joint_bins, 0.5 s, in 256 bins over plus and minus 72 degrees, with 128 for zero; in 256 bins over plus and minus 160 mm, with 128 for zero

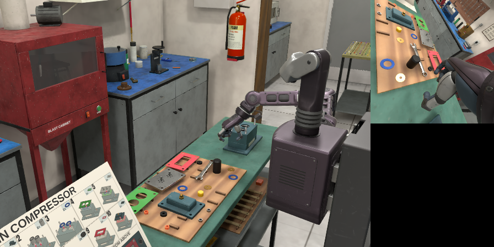R joints 107 82 -114 101 112 -52 -38, 451 -336 110, 1 -1 -100, 68 74 0, 32, tips 13 8 93, 13 68 91, 5 37 62, -8 34 55, -18 33 50. Torso joints 661. Base. Camera -202 885 775, 54 -75 -39, -81 -59 0

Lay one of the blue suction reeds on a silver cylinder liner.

115 129 125 154 120 141 123 96 128 128 128 128 128 128 128 128 128 128 128 128 128 128 128 128 128 128 128
